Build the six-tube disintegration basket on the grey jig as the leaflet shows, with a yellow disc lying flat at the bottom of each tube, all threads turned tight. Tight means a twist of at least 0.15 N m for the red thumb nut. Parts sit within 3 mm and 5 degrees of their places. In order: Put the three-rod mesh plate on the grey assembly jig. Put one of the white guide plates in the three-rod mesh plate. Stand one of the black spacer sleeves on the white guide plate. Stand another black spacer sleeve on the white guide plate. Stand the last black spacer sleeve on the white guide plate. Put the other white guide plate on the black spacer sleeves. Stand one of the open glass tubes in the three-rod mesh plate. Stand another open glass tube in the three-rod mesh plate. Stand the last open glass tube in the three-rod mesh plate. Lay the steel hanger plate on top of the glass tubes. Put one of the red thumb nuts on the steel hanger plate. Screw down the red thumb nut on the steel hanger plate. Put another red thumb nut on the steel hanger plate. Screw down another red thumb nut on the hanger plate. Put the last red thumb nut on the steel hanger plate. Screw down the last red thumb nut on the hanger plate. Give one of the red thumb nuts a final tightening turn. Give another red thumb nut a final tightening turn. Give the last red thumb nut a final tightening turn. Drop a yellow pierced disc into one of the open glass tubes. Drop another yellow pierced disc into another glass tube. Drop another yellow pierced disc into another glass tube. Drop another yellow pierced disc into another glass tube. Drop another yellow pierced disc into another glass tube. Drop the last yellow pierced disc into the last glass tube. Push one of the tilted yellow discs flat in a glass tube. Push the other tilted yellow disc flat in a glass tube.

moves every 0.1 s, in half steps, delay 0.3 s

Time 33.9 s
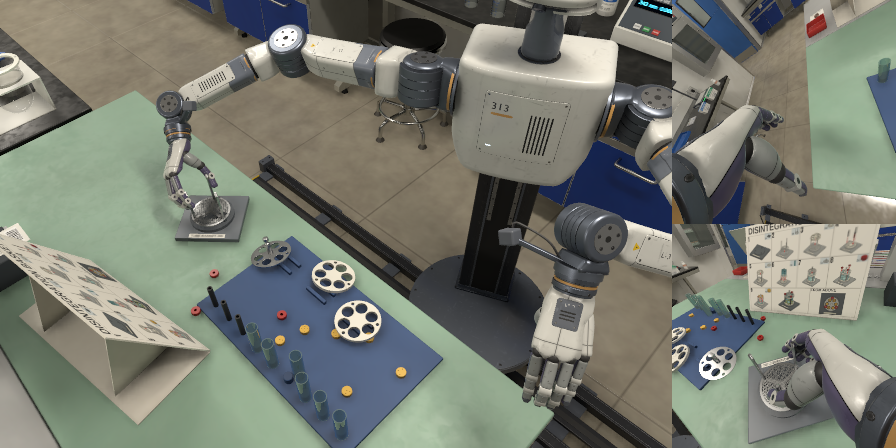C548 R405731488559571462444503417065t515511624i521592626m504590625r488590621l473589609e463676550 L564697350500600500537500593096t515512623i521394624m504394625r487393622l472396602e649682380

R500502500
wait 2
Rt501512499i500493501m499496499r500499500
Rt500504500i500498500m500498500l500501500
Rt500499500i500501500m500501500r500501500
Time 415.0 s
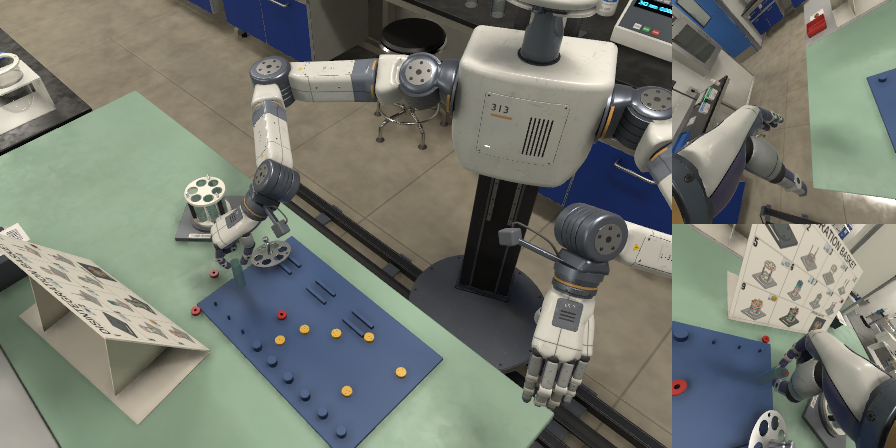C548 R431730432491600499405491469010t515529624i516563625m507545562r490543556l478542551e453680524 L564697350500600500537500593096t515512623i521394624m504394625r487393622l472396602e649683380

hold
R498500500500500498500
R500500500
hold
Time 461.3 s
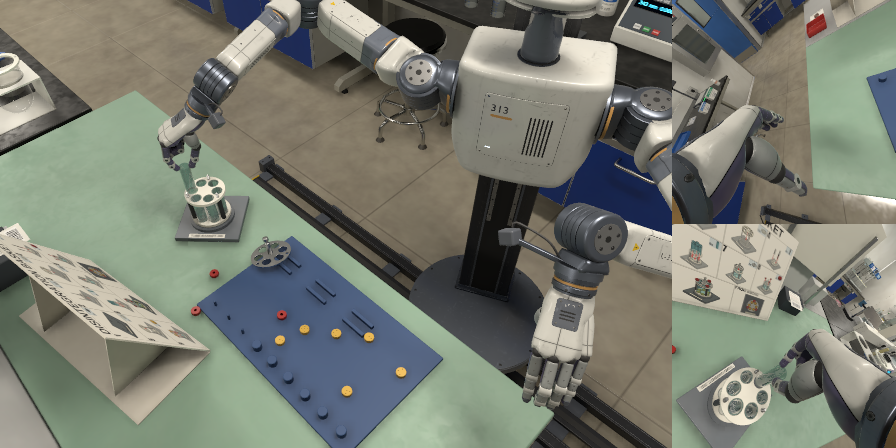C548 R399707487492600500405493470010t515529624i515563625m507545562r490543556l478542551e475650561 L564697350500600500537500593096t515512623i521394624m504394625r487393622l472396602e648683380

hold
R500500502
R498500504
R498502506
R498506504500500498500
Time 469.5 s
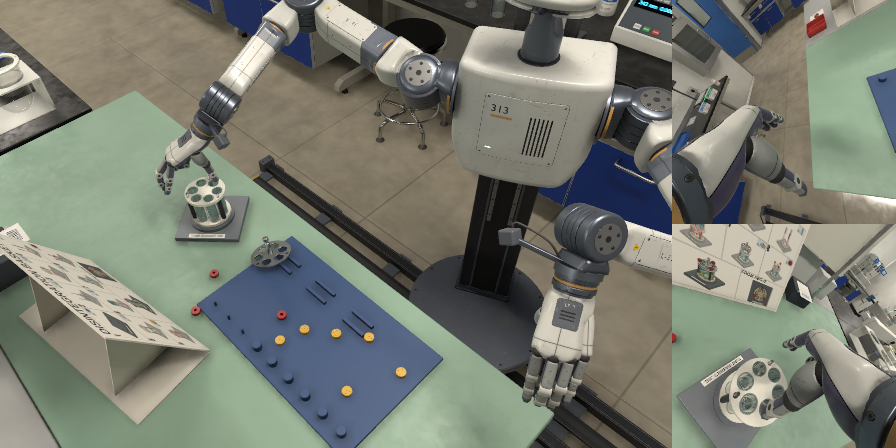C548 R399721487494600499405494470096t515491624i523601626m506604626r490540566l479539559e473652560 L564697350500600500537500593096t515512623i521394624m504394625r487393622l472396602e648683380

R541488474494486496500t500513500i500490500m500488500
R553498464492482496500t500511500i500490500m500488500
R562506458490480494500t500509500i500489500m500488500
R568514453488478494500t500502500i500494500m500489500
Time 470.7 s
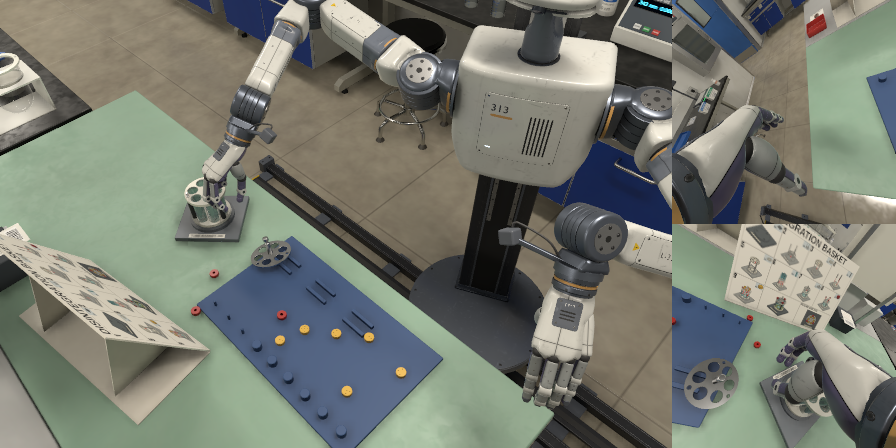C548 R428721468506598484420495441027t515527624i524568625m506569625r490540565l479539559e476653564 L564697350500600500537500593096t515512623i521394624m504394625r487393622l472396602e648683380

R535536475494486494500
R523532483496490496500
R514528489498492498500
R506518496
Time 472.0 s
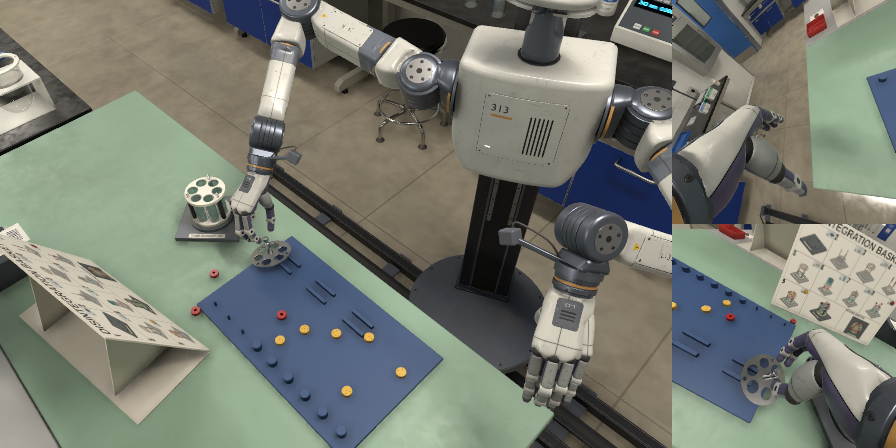C548 R443737457517596478432495427030t515524624i524569626m506569625r490540566l478539560e470658558 L564697350500600500537500593096t515512623i521394624m504394625r487393622l472396602e648683380

R504514496
hold
hold
hold
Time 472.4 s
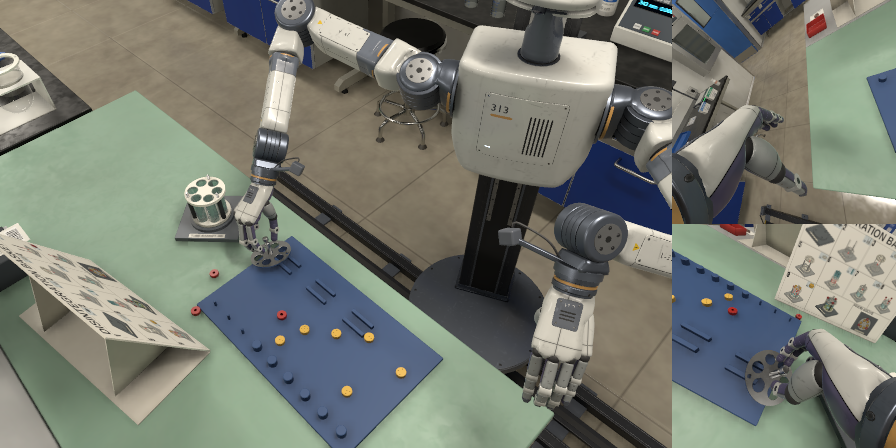C548 R444742456517596478432495427030t515524624i524569626m506569625r490540566l478539560e468660557 L564697350500600500537500593096t515512623i521394624m504394625r487393622l472396602e648683380

Rt500505500i500494500m500495500
hold
Rt500505500i500494500m500495500
Rt500505500i500494500m500495500
Rt500504500i500494500m500495500
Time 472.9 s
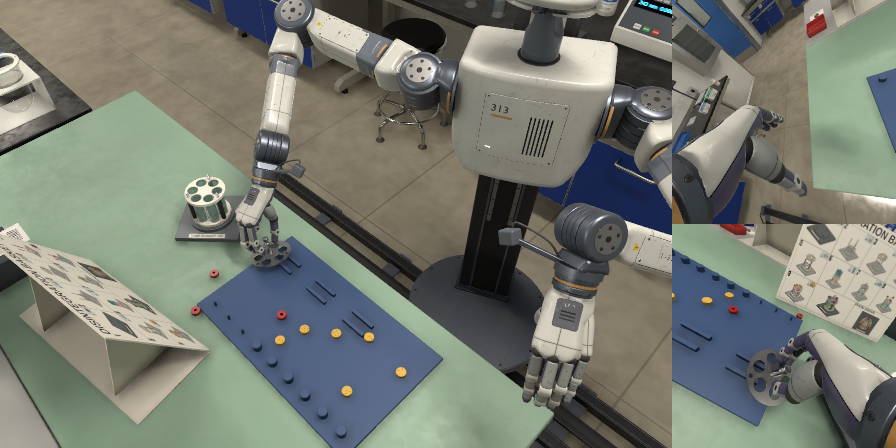C548 R445743455517596478432495427022t515528624i524565626m506566626r490540566l478539560e468660556 L564697350500600500537500593096t515512623i521394624m504394625r487393622l472396602e648683380

Rt500504500i500493500m500494500
Rt500505500i500493500m500494500
Rt500505500i500493500m500494500
Rt500503500i500497499m500494500
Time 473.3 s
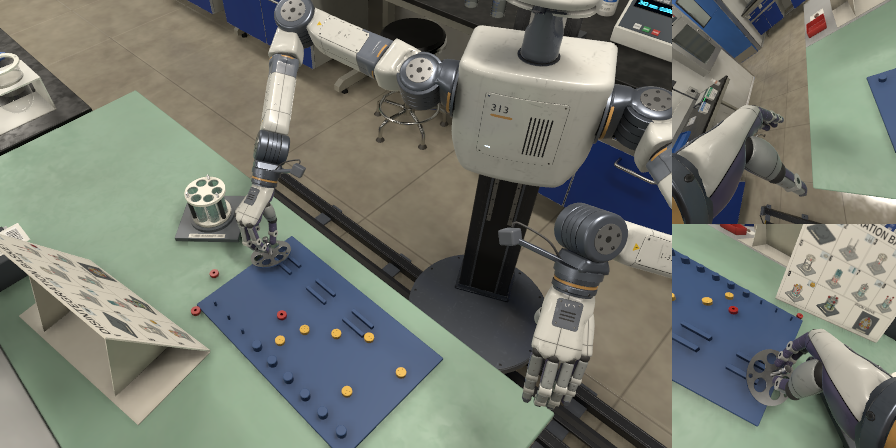C548 R445743455517596478432495427012t515532624i524559626m506561626r490540566l478539560e468660556 L564697350500600500537500593096t515512623i521394624m504394625r487393622l472396602e648683380

Ri499496498m500499499
Rt501509497i498493497m500497497r500500499l501500499
Rt502517494i498493497m500495497r500500497l501500497
Rt503519493
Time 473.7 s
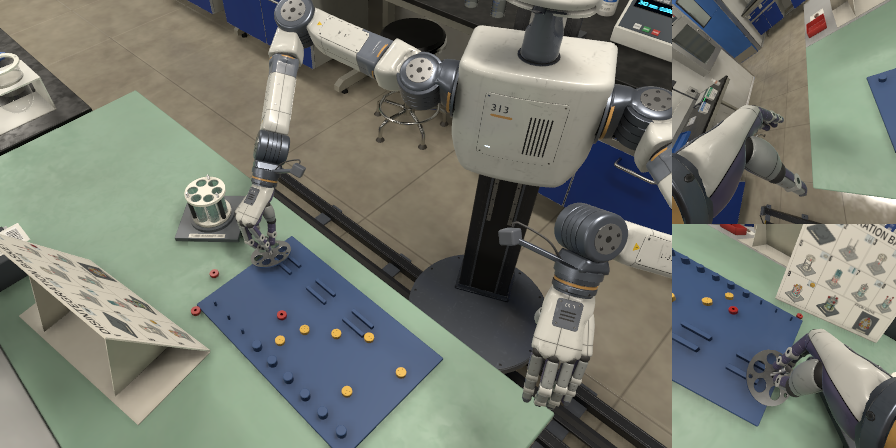C548 R445743455517596478432495427004t515534625i524553627m506554626r490540566l478539560e468660556 L564697350500600500537500593096t515512623i521394624m504394625r487393622l472396602e648683380

Rt502516495i499497499m500496499r500500497l501500497
Rt502515495i499497498r500500497l501500497
Rm499496498r500500497
Ri499496498r500500497l500500498
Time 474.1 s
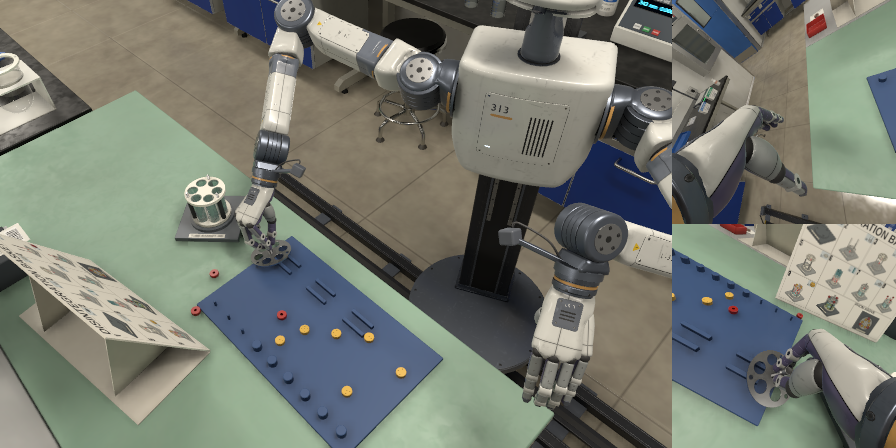C548 R445743455517596478432495427002t515534625i524550626m507554625r490540564l479539557e468660556 L564697350500600500537500593096t515512623i521394624m504394625r487393622l472396602e648683380

Rt502516495r500500497l500500498
hold
Rr500501498l501499501
Rl501499501
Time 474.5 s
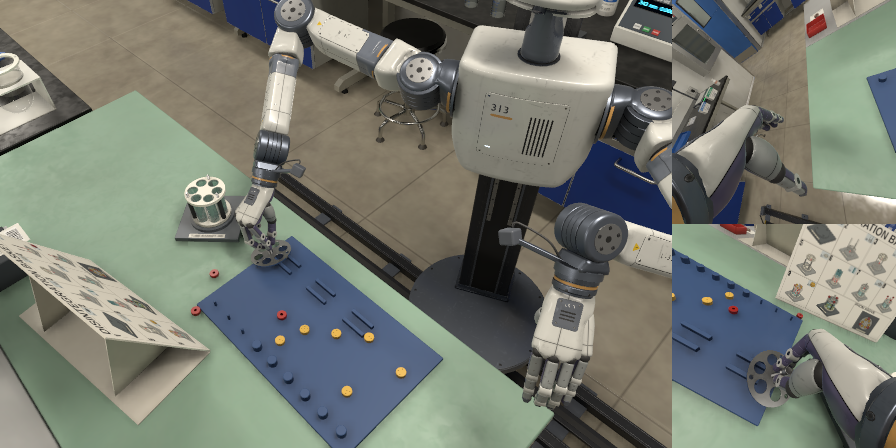C548 R445743455517596478432495427002t514534625i524550626m506554625r491540559l479539553e468660556 L564697350500600500537500593096t515512623i521394624m504394625r487393622l472396602e648683380

hold
hold
hold
Ri499497498
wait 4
R500476500
R498450502e517484517
R486416511504508504500e527474529
R473396523508516506500e531476529
R451390542512520508500
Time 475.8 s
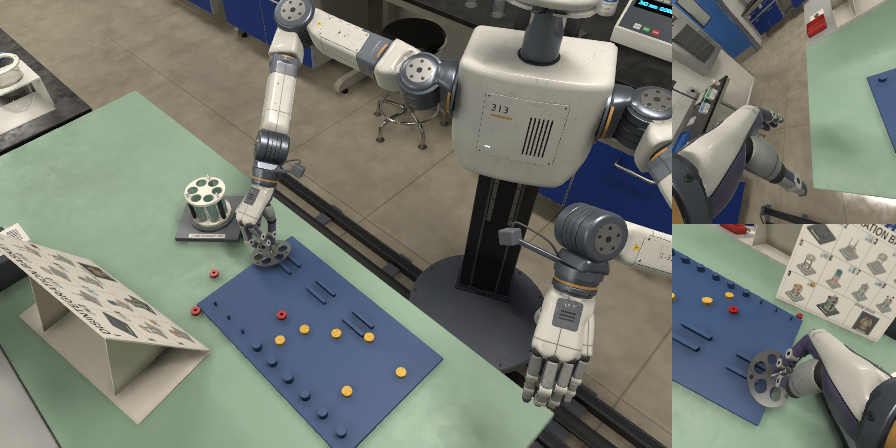C548 R445742455517596478432495427002t514535625i524550625m506554625r491541558l480538554e468660557 L564697350500600500537500593096t515512623i521394624m504394625r487393622l472396602e648683380

R434404556514522507500
R416418567516524507500
R409428573516524507500
R405442578516524507500
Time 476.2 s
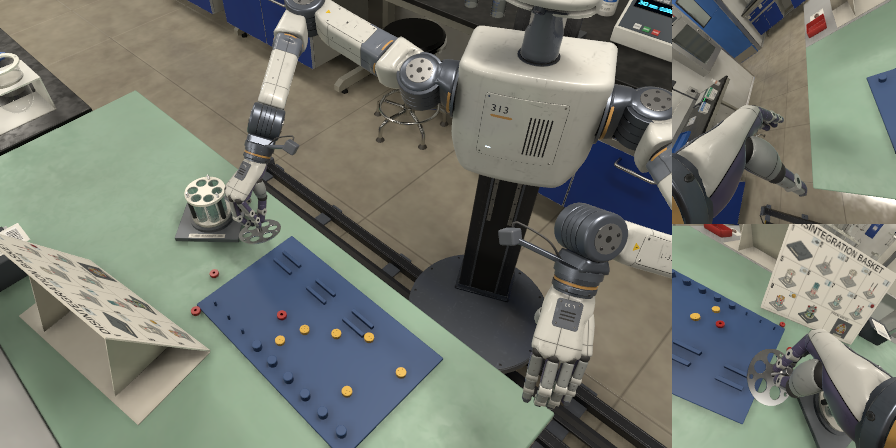C548 R438722461511598482425496434002t514535625i524549625m506554625r491541558l480538554e476653563 L564697350500600500537500593096t515512623i521394624m504394625r487393622l472396602e648683380

R403458580516524507500e506492502
R415488571514522505500
R428516559512518506500
R455538536510514504500
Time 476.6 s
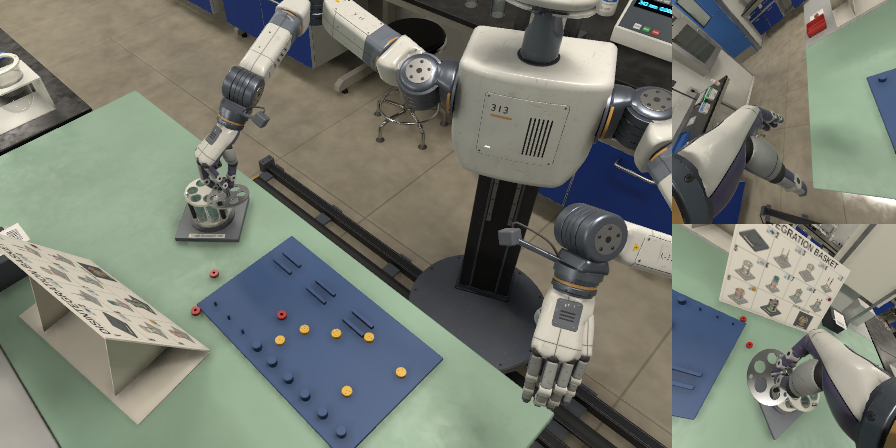C548 R422710474505599490417499445002t514535625i524549625m506554625r491541558l480538554e479650565 L564697350500600500537500593096t515512623i521394624m504394625r487393622l472396602e648683380

R479542517506508504500
R496530502504504502500
hold
hold
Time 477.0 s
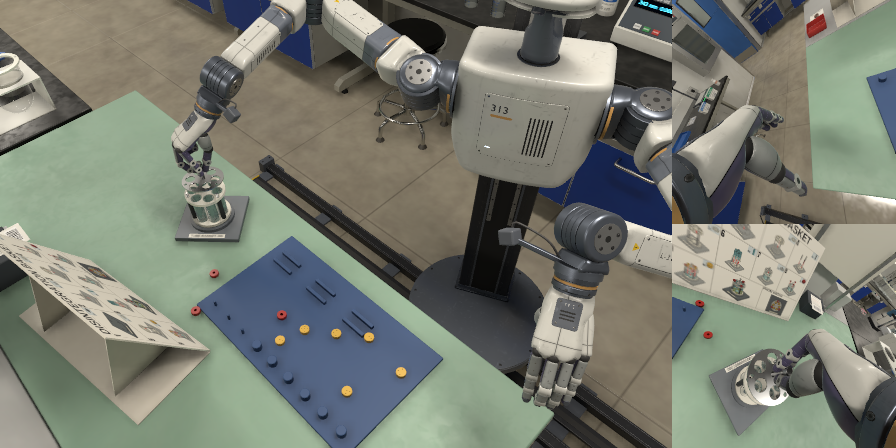C548 R408711486501600498410500456001t514535625i524549625m506555625r491541558l480538554e478650564 L564697350500600500537500593096t515512623i521394624m504394625r487393622l472396602e648683380

hold
hold
R500500498506500498500
R500504494510502496500
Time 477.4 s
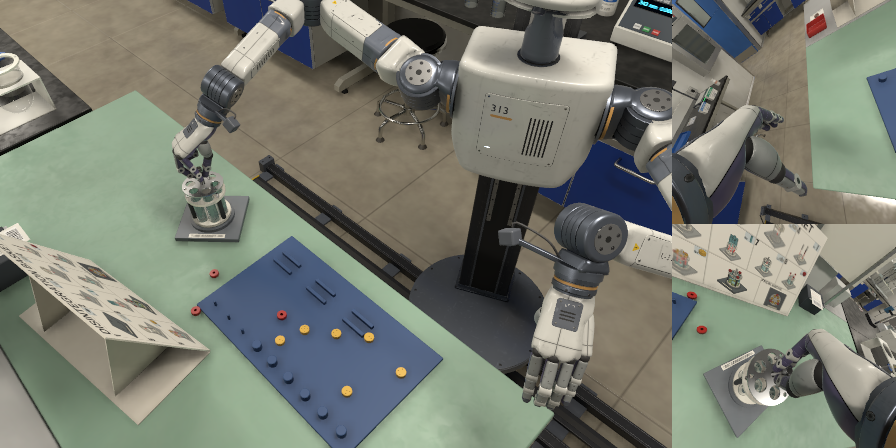C548 R407715486500600500410500457001t514535625i524549625m506555625r491541558l480538554e477650563 L564697350500600500537500593096t515512623i521394624m504394625r487393622l472396602e648683380

R500508494
R500510496504500500500
R500508500
R500508500
R500508500
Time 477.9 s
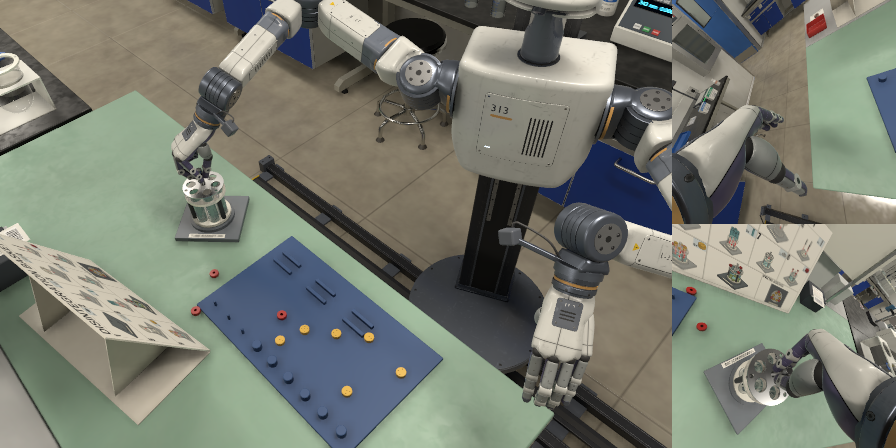C548 R407716486502600504409504458001t514535625i524549625m506555625r491541558l480538554e475650561 L564697350500600500537500593096t515512623i521394624m504394625r487393622l472396602e648683380

R500510500
R500510500
R500510500
R500508500
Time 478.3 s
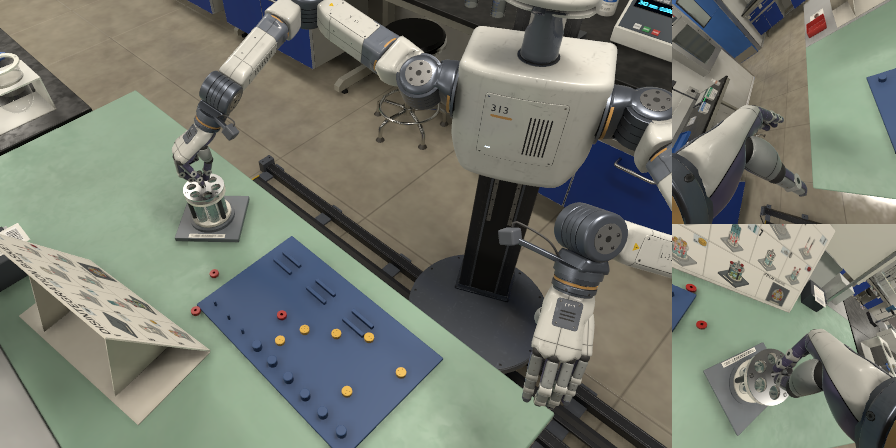C548 R407718486502600505409504458001t514535625i524549625m506555625r491541558l480538554e474651561 L564697350500600500537500593096t515512623i521394624m504394625r487393622l472396602e648683380

R500508500
hold
hold
Rt502511497i499496499m500496499l500500501
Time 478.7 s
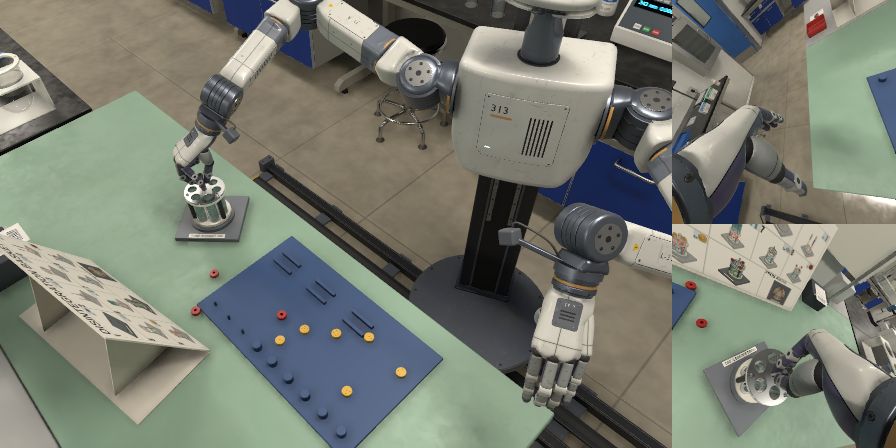C548 R407719486502600505409504458001t514535625i524549625m506555625r491541558l480538554e474651561 L564697350500600500537500593096t515512623i521394624m504394625r487393622l472396602e648683380

Rt501504499i500499500m500499500l500500501
Rt500499500i500502501m500501500l501500500
R500504500t500497500i500504501m500503500l500500499
Rt500495500i500507502m500505500
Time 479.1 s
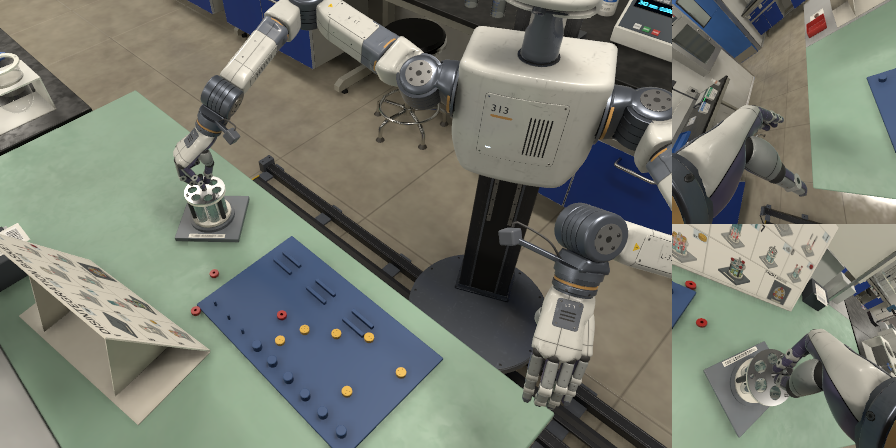C548 R407720486502600505409504458001t514535625i524549625m506555625r491541558l479538554e474651560 L564697350500600500537500593096t515512623i521394624m504394625r487393622l472396602e648683380

Rt501486499i500523499m500515499r500500502l500500503
Rt501490500r499501505
Rt501495500i500513499m500508500
R500498500i500502500m501501501r500500504l500500502
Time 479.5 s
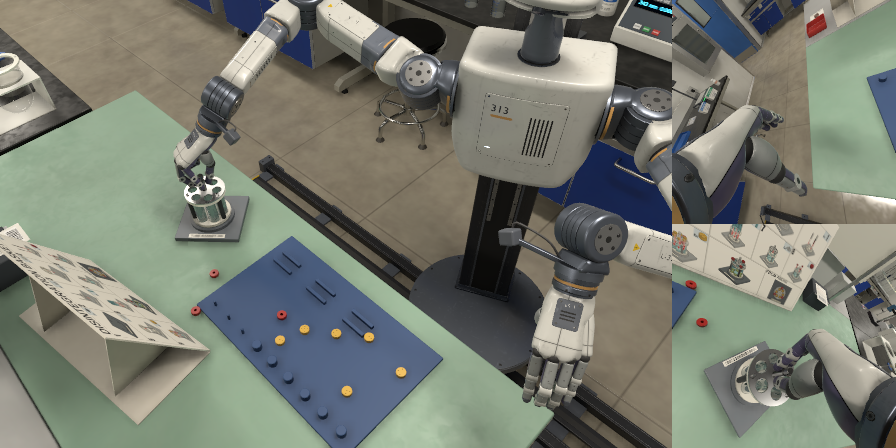C548 R407720486502600505409504458011t514531625i524554627m506559625r491541558l479538554e474651560 L564697350500600500537500593096t515512623i521394624m504394625r487393622l472396602e648683380

Rt500502500i500498500r500500502
Rt500501500r500500502l500500501
Rr500500502l500501501
hold
Rr500499501l500501501
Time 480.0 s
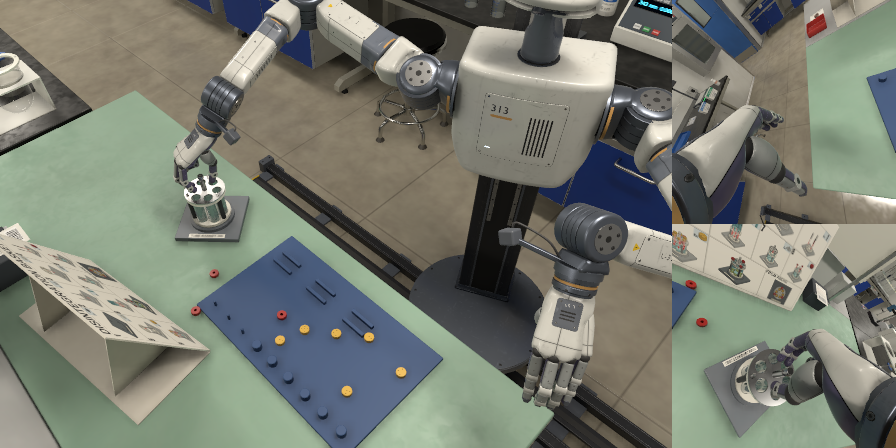C548 R407720486502600505409504458030t515524624i524569625m507570626r490541564l479538558e474651560 L564697350500600500537500593096t515512623i521394624m504394625r487393622l472396602e648683380

Rr500499501
hold
R500496500e498488498
R500486500
R500484500
R502490500
R500496500
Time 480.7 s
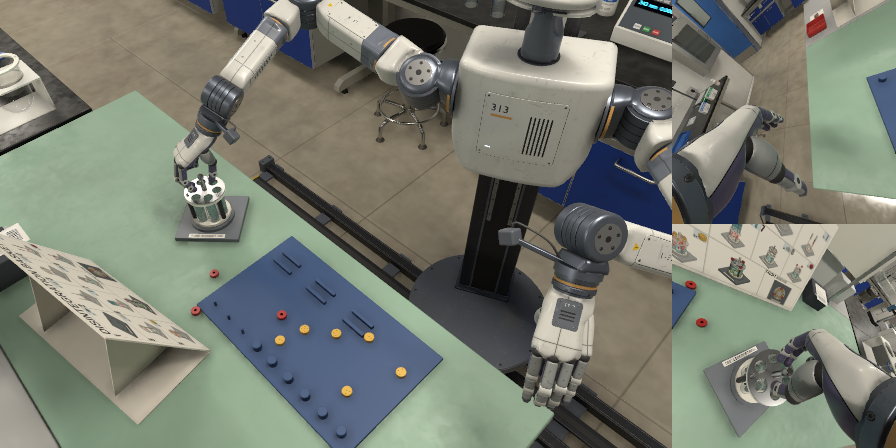C548 R407719486502600505409504458030t515524625i524569625m507570626r490540566l478539559e474650560 L564696350500600500537500593096t515512623i521394624m504394625r487393622l472396602e648683380

hold
hold
Rt500499500i500502500m500499499
Rt500492501i499511502m499491494
Rt500479502i496523502m498478477
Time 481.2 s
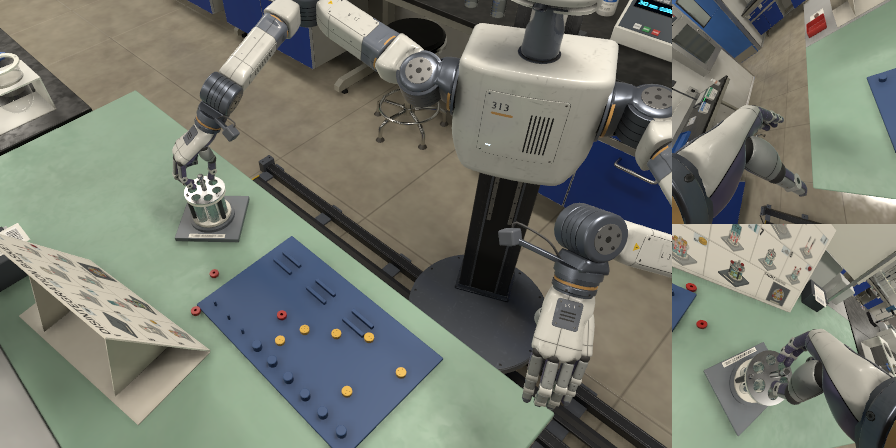C548 R407718486502600505409504458030t515524625i524569625m507570626r490540566l478539559e474649561 L564697350500600500537500593096t515512623i521394624m504394625r487393622l472396602e649683380

Rt501471500i496530499m499478462
Rt500473497i494524496m499487463
Ri497513497m500495476
Ri496504498m501498490
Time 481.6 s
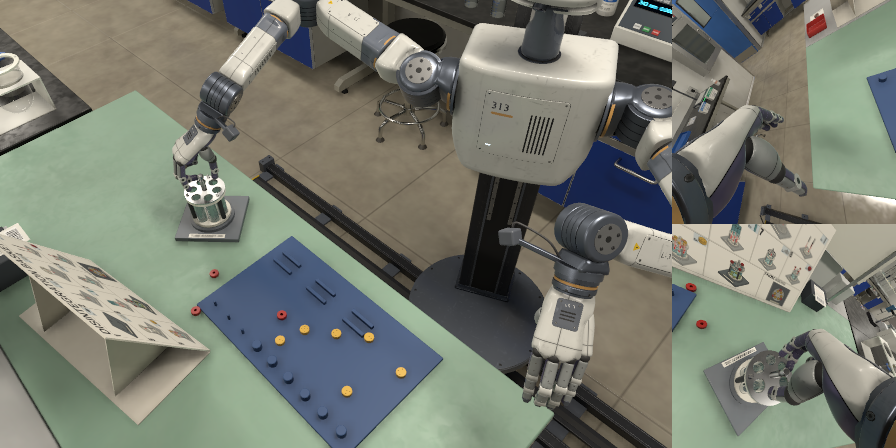C548 R407718486502600505409504458051t515504627i521593627m505548602r490540566l478539559e474649561 L564697350500600500537500593096t515512623i521394624m504394625r487393622l472396602e649683380

Rt500497499m501499494
hold
hold
hold
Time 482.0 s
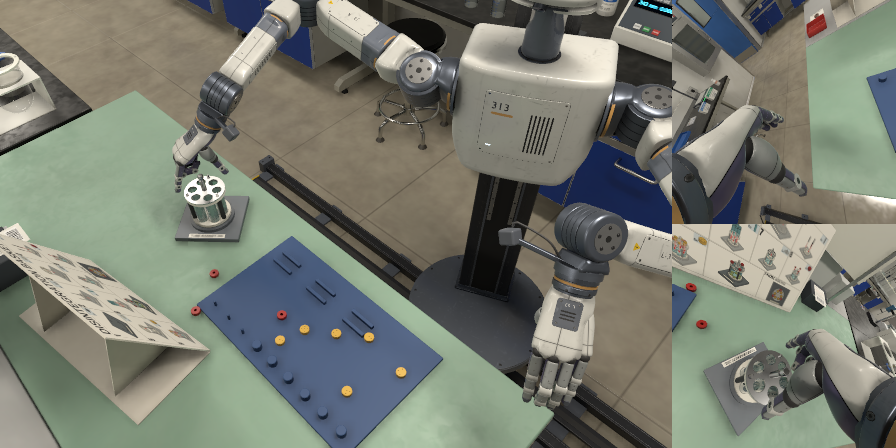C548 R407718486502600505409504458070t515488623i516605624m506543578r490540566l478539559e474649561 L564697350500600500537500593096t515512623i521394624m504394625r487393622l472396602e649683380

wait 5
R500484500t501514502i500484502
R500470500t501517502i500482502
R500464496t500514501i500485501
R502468492t500510500i500489500
R503474484t500510500i500489500
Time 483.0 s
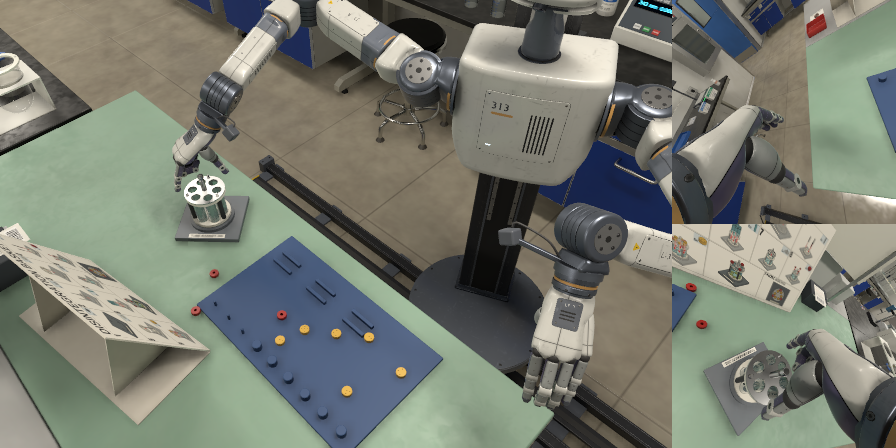C548 R407717486502600505409504458066t515491624i515601625m506543575r490540566l478539559e474649561 L564697350500600500537500593096t515512623i521394624m504394625r487393622l472396602e649683380

R503484476t500511500i500489500
R505500462t500510500i500488500
R506516448498498500500t500509500i500495500
R510530438t500509500i500494500
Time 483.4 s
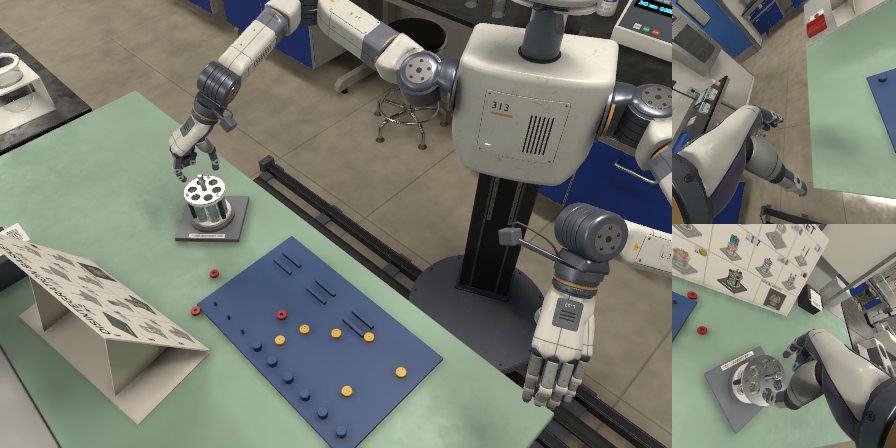C548 R407710484502600505409503458038t515509625i515581626m506543575r490540566l478539559e475648561 L564697350500600500537500593096t515512623i521394624m504394625r487393622l472396602e649683380

R510538434498498500500t500500499i500496499
R510544432498498500500t500505498i501488498m500500498r500500498l501500499
R509548430t500503499i500497499m500500499r499500500l501500500
R511552428496498502500t500510499i500494499m500500498r500500499l500500499
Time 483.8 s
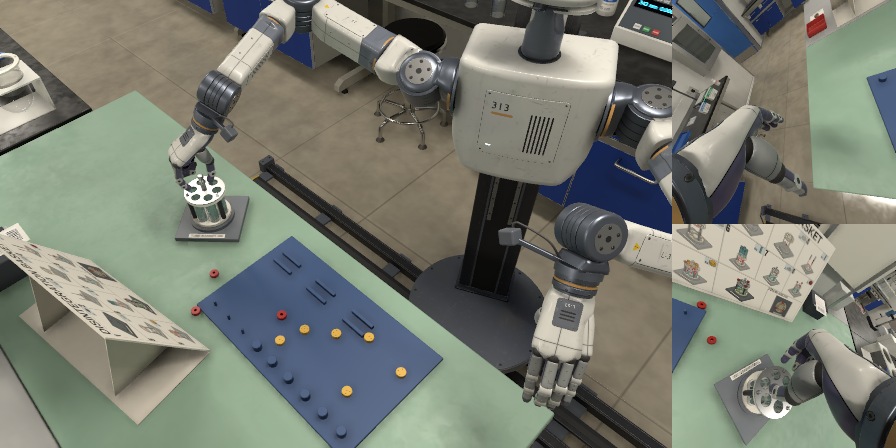C548 R409712475502600504410503457022t515521625i515572626m506543575r490540566l478539559e470651556 L564697350500600500537500593096t515512623i521394624m504394625r487393622l472396602e649683380

R511554430t500502501i499504501m500500501r500500501l500500501
R510556434498498502500t500501500i500499500
R510556436498498500500t499498501i499504501
R508556442498498500500t500499500
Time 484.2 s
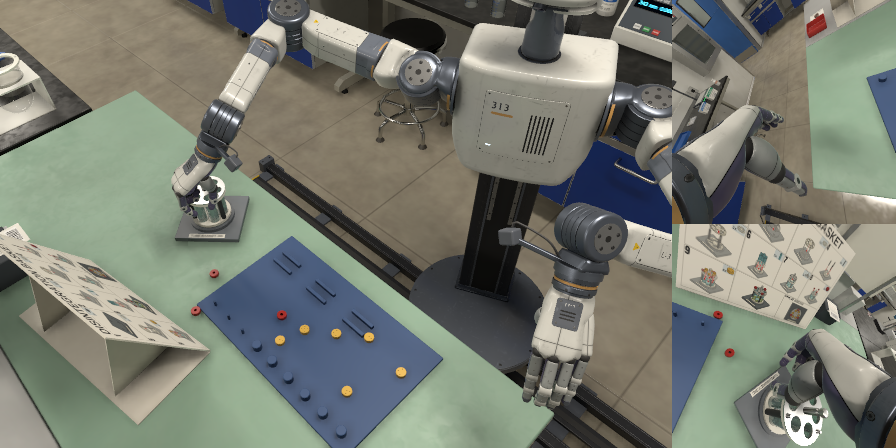C548 R410721461501600503410503456013t515526624i516564624m506543573r490540565l479539559e462659548 L564697350500600500537500593096t515512623i521394624m504394625r487393622l472396602e649683380

R508556448498498500500
R507552460498498502500i500501500
R505544470
R503538482
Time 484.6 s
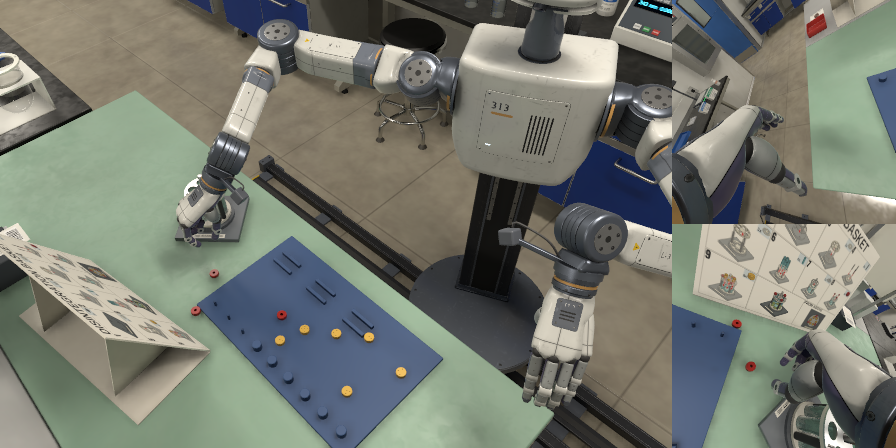C548 R413734448501600501411502455014t515526624i515567625m506543574r490540566l479539560e456670536 L564697350500600500537500593096t515512623i521394624m504394625r487393622l472396602e649683380

R502532488498500500500
hold
R500506498
hold
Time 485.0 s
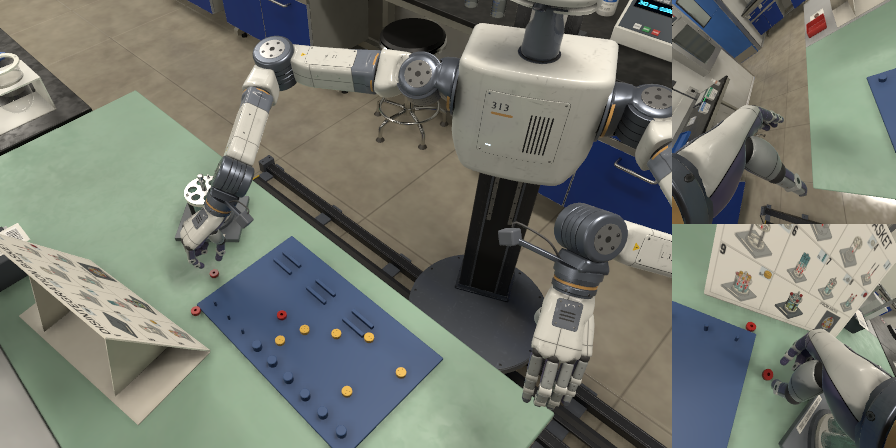C548 R413742442500600501411501454014t515526624i515568625m506543574r490540566l479539560e455674533 L564697350500600500537500593096t515512623i521394624m504394625r487393622l472396602e649683380

hold
R502514500
R504528500500498500500
R504534500
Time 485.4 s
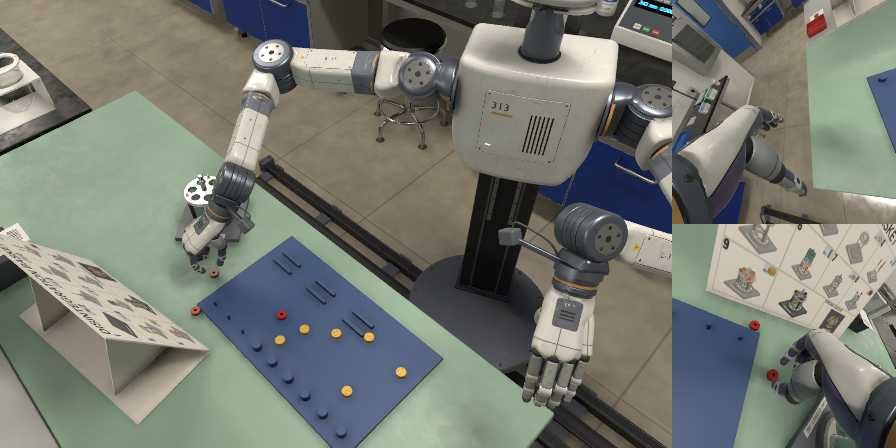C548 R413744442500600500411500454014t515526624i515568625m506543574r490540566l479539560e455675532 L564697350500600500537500593096t515512623i521394624m504394625r487393622l472396602e649683380

R500528502
R500518502
hold
hold
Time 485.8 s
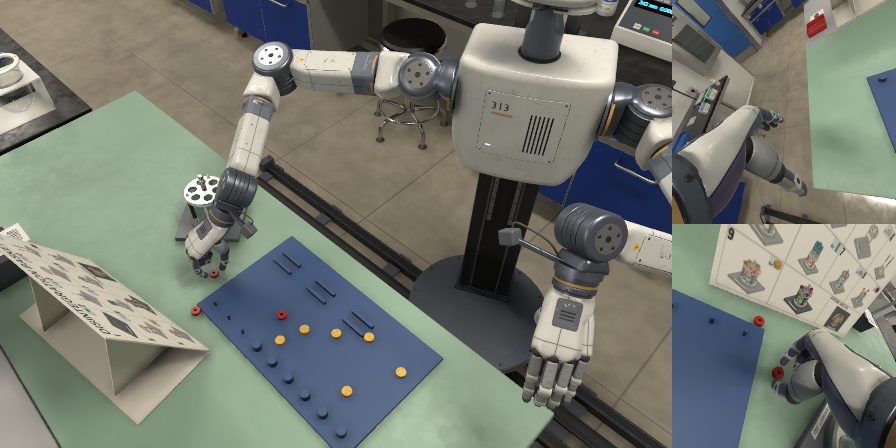C548 R414749442500600500412500453014t515526624i515568625m506543574r490540566l479539560e454676531 L564697350500600500537500593096t515512623i521394624m504394625r487393622l472396602e649683380

hold
Rt500509500i500495500
hold
Rt500504500i500495500
Rt500499500i500499500
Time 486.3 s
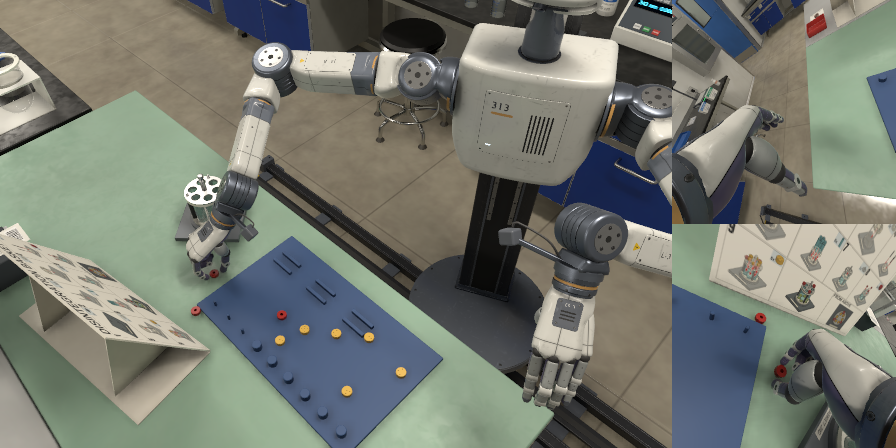C548 R414750442500600500412500453014t515526624i515568625m506543574r490540566l479539560e454676531 L564697350500600500537500593096t515512623i521394624m504394625r487393622l472396602e649683380

Rt500503499i500495499r500500499l500500499
Rt501508498i501491498m500500497r500500497l500500497
Rt501511497i502489496l501500497
Rm500500497r500500497
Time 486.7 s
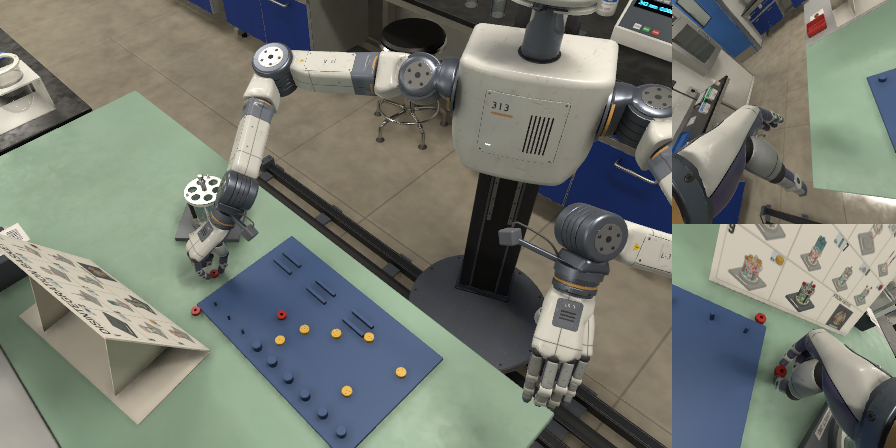C548 R414750442500600500412500453007t515531624i515564626m506543574r490540566l479539560e454676531 L564697350500600500537500593096t515512623i521394624m504394625r487393622l472396602e649683380

Rt501511497i501490497m500500497r500500497l501501498
Rt501512497m500500497l501500498
Rm500500497r500500497l500500498
Rt502511497m500500497r500500497l500500498
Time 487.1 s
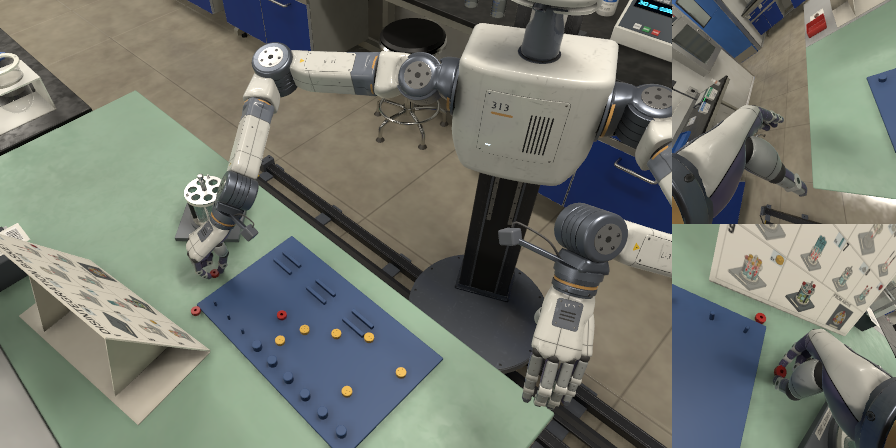C548 R414750442500600500412500453005t515533624i516561625m506543571r490540563l479539557e454676531 L564697350500600500537500593096t515512623i521394624m504394625r487393622l472396602e649683380

hold
R500496500i502489497m500500497r500501497l500501498
R500478498
R498454500
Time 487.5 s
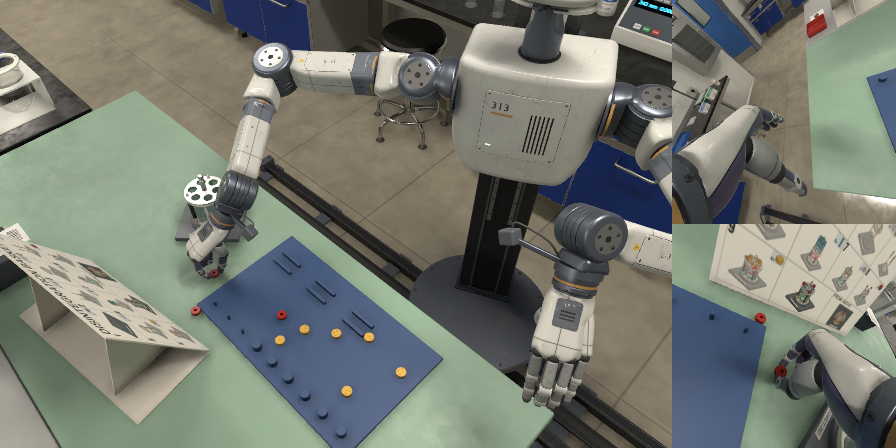C548 R414750442500600500412500453004t514534624i515562625m506544567r490540560l479540554e454676531 L564697350500600500537500593096t515512623i521394624m504394625r487393622l472396602e649683380

R494436510500492502500m500501498r499501499l500501499
R491428526500480500500
R480424553500468500500
R469422577500458500500m500501499r500502499e532430567
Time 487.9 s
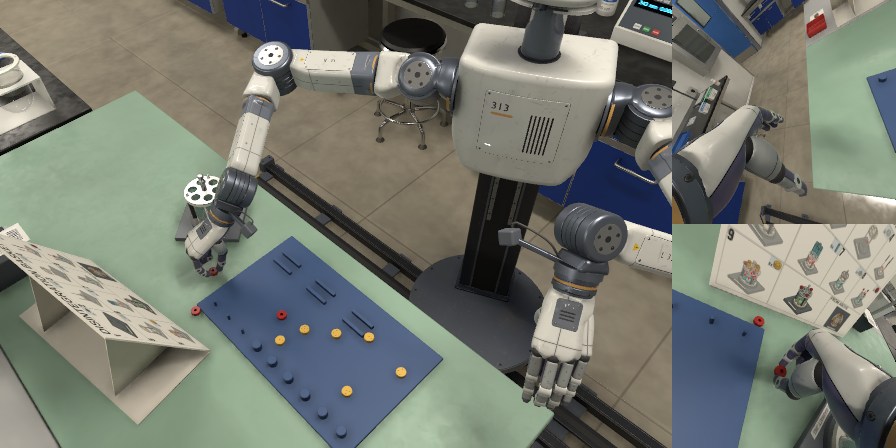C548 R414746442500600500412500453004t515533624i516562625m506544565r490541557l479541552e455675532 L564697350500600500537500593096t515512623i521394624m504394625r487393622l472396602e649683380

R461422593500454500500e541430571
R460426600500452498500e542444564
R458434604500452500500e538464555
R458444604500452500500
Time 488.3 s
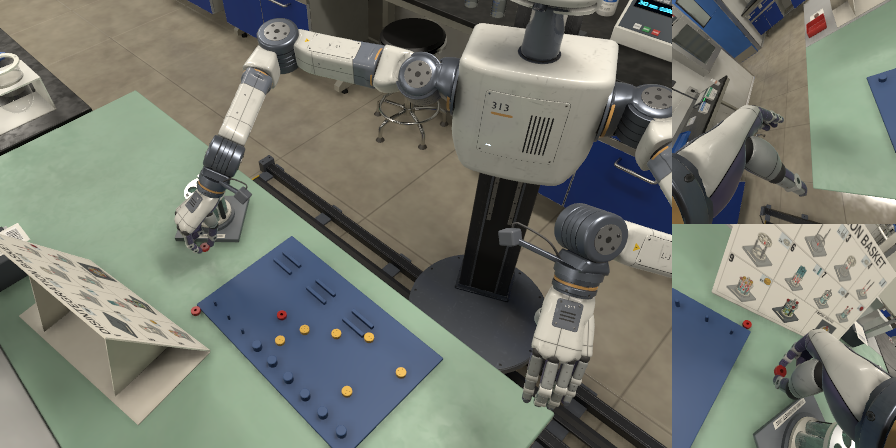C548 R410732451500600500422500437005t515533624i516562625m506545563r490542556l478541551e459664542 L564697350500600500537500593096t515512623i521394624m504394625r487393622l472396602e649683380

R461462595498458500500
R469480577498464498500
R480506549500476500500
R491522522502486500500
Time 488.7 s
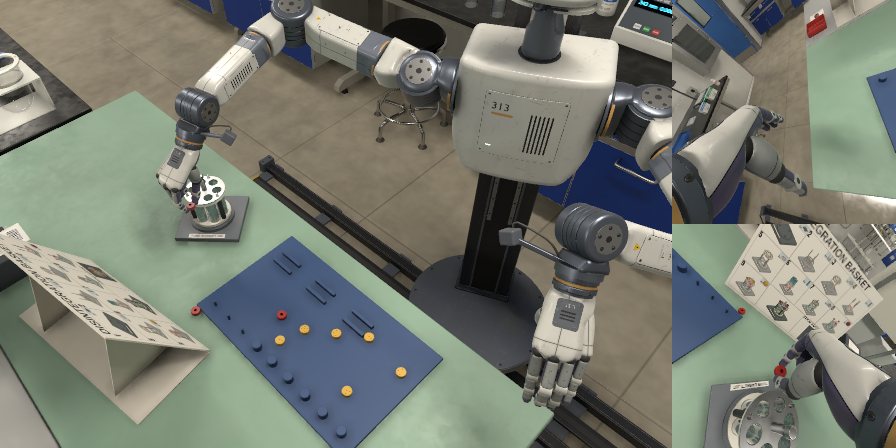C548 R402719470499600500445500416005t515533624i516562625m506545562r490543556l478541551e466656553 L564697350500600500537500593096t515512623i521394624m504394625r487393622l472396602e649683380

R498522506502494500500
hold
R500502500
hold
